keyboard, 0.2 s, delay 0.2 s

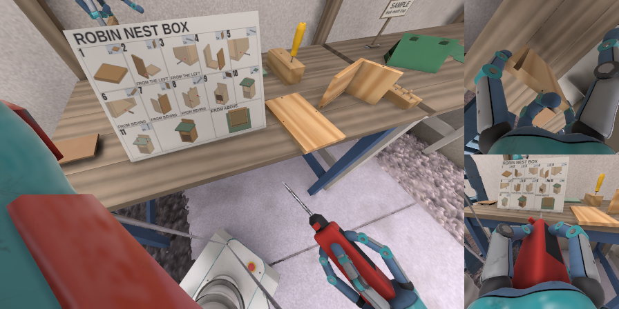R 185 310 25, -52 0 85, 60 71 37, 34, tips 0 -24 122, 22 0 122, 0 23 122, -26 0 122. L -350 157 566, 18 98 7, 93 -19 32, 66, tips 0 96 108, 63 0 124, 0 17 79, -64 0 124. Base. Head 35 55. Camera 1225, 0 82 57, 100 0 0

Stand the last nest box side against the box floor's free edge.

R> x15 L> a11 r1 s5 e8 j1 x1
